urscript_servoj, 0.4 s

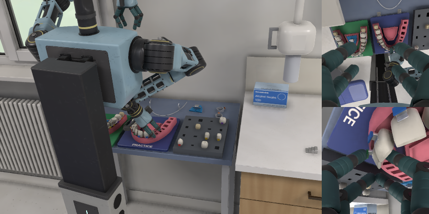R joints 68 9 -128 119 -138 98 -101, 260 -96 65, 38 -34 -86, 68 74 0, 20, tips 19 -18 131, 19 19 131, -19 7 128, -19 -7 128. L joints 116 25 -86 91 -66 104 -20, 432 62 480, 0 0 -100, 0 -100 0, 50, tips 19 33 131, 19 -33 131, -19 -33 131, -19 33 131. Torso joints 854. Base. Camera -851 -679 913, 78 38 -50, 40 -91 -8
servoj([1.1937, 0.1564, -2.2384, 2.0734, -2.4055, 1.7180, -1.7612]) # right
rq_move(209) # right
set_thumb([0.019, -0.018, 0.131]) # right
set_index([0.019, 0.019, 0.131]) # right
set_middle([-0.019, 0.007, 0.128]) # right
set_ring([-0.019, -0.007, 0.128]) # right
servoj([2.0178, 0.4385, -1.4953, 1.5899, -1.1509, 1.8173, -0.3504]) # left
rq_move(142) # left
set_thumb([0.019, 0.033, 0.131]) # left
set_index([0.019, -0.033, 0.131]) # left
set_middle([-0.019, -0.033, 0.131]) # left
set_ring([-0.019, 0.033, 0.131]) # left
set_torso([0.854])
set_base([0.000, 0.000, 0.0000])

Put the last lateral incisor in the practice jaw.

servoj([1.1927, 0.1571, -2.2411, 2.0705, -2.4079, 1.7142, -1.7623]) # right
rq_move(203) # right
set_thumb([0.019, -0.020, 0.131]) # right
set_index([0.019, 0.021, 0.131]) # right
set_middle([-0.019, 0.009, 0.128]) # right
set_ring([-0.019, -0.009, 0.128]) # right
rq_move(140) # left
set_base([0.000, 0.000, 0.0001])
